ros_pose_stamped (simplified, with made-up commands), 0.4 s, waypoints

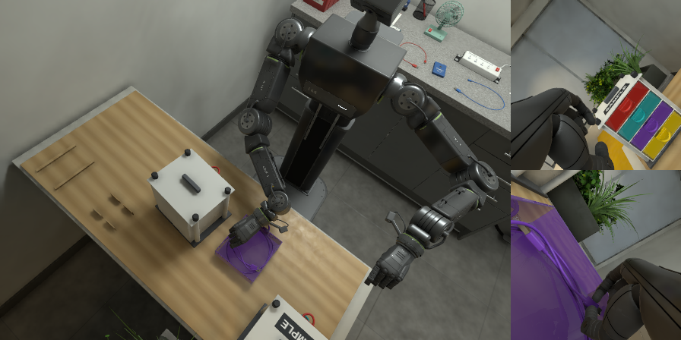R 651 -1 32, 40 -35 -84, 89 -8 45, 2, tips 15 27 91, 15 46 93, 6 38 53, -9 36 47, -18 35 42. L 594 355 257, 52 -1 -86, -81 30 -50, 15, tips 14 -20 90, 14 -59 92, 6 -37 62, -8 -34 55, -18 -33 50. Base. Camera 934 113 1010, -49 -18 -85, -55 83 14
right_pose: {position: {x: 0.6508, y: -0.0013, z: 0.0317}, orientation: {x: 0.733, y: 0.620, z: 0.041, w: 0.276}}
right_gripper: {position: 0.0022}
right_thumb: {thumb_x: 0.0152, thumb_y: 0.0272, thumb_z: 0.0912}
right_index: {index_x: 0.0154, index_y: 0.0462, index_z: 0.0925}
right_middle: {middle_x: 0.0055, middle_y: 0.0379, middle_z: 0.0527}
right_ring: {ring_x: -0.0088, ring_y: 0.0359, ring_z: 0.0472}
right_little: {little_x: -0.0183, little_y: 0.0353, little_z: 0.0425}
left_pose: {position: {x: 0.5938, y: 0.3554, z: 0.2573}, orientation: {x: -0.568, y: 0.778, z: -0.164, w: 0.212}}
left_gripper: {position: 0.0148}
left_thumb: {thumb_x: 0.0140, thumb_y: -0.0202, thumb_z: 0.0904}
left_index: {index_x: 0.0143, index_y: -0.0587, index_z: 0.0916}
left_middle: {middle_x: 0.0056, middle_y: -0.0366, middle_z: 0.0619}
left_ring: {ring_x: -0.0081, ring_y: -0.0341, ring_z: 0.0554}
left_little: {little_x: -0.0183, little_y: -0.0326, little_z: 0.0502}
base: {forward: 0.0000, left: 0.0000, turn_left: 0.000}

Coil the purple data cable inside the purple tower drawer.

right_pose: {position: {x: 0.6522, y: -0.0037, z: 0.0328}, orientation: {x: 0.733, y: 0.621, z: 0.040, w: 0.276}}
right_gripper: {position: 0.0000}
right_thumb: {thumb_x: 0.0165, thumb_y: 0.0482, thumb_z: 0.0782}
right_index: {index_x: 0.0213, index_y: 0.0260, index_z: 0.0740}
right_ring: {ring_x: -0.0090, ring_y: 0.0361, ring_z: 0.0471}
right_little: {little_x: -0.0180, little_y: 0.0353, little_z: 0.0424}
left_pose: {position: {x: 0.5940, y: 0.3536, z: 0.2571}, orientation: {x: -0.568, y: 0.778, z: -0.164, w: 0.212}}
left_gripper: {position: 0.0149}
left_thumb: {thumb_x: 0.0141, thumb_y: -0.0195, thumb_z: 0.0901}
left_index: {index_x: 0.0140, index_y: -0.0588, index_z: 0.0914}
left_middle: {middle_x: 0.0056, middle_y: -0.0366, middle_z: 0.0620}
left_ring: {ring_x: -0.0081, ring_y: -0.0341, ring_z: 0.0555}
left_little: {little_x: -0.0177, little_y: -0.0330, little_z: 0.0497}
base: {forward: 0.0002, left: 0.0002, turn_left: 0.000}
